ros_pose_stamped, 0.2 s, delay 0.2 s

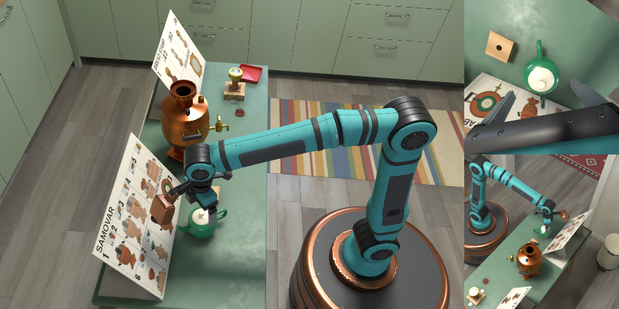R 686 126 125, 0 0 -100, -68 74 0, 110. Base. Camera 550 828 1194, 5 -66 -75, -99 -11 4
pose: {position: {x: 0.6861, y: 0.1255, z: 0.1248}, orientation: {x: -0.363, y: 0.932, z: 0.001, w: 0.002}}
gripper: {position: 0.1096}
base: {forward: 0.0000, left: 0.0000, turn_left: 0.000}

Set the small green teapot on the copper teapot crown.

pose: {position: {x: 0.6862, y: 0.1237, z: 0.1131}, orientation: {x: -0.363, y: 0.932, z: 0.001, w: 0.002}}
base: {forward: -0.0001, left: 0.0000, turn_left: 0.000}
